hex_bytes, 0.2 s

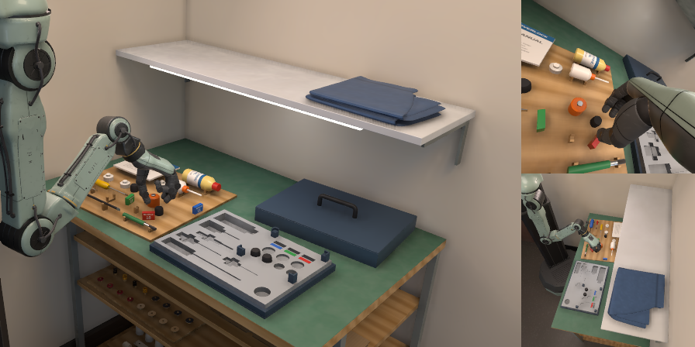R -257 755 1509, 0 100 0, 88 0 47, 35, tips 19 29 149, 31 83 150, 9 83 150, -14 49 79. Base. Camera 1625, 3 40 92, 100 -6 0

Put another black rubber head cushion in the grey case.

83883F879800800800B1A800800800800800800800800800800800800800800800
